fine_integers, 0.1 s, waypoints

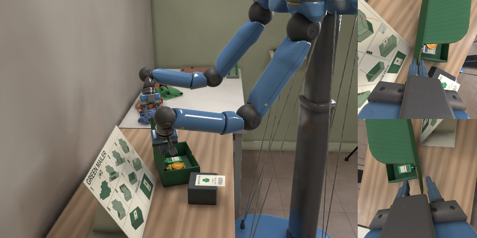R 610 -133 194, -4 53 -85, 100 6 -1, 45. L 592 172 193, 2 -53 -85, -100 -6 2, 6. Base. Camera 679 1444 871, -11 -91 -39, -99 14 -4
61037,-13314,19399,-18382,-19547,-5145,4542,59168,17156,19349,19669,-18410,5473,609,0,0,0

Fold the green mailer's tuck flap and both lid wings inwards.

61076,-13313,19351,-18383,-19550,-5144,21,59246,17162,19321,19634,-18429,5543,46,-1,31,5
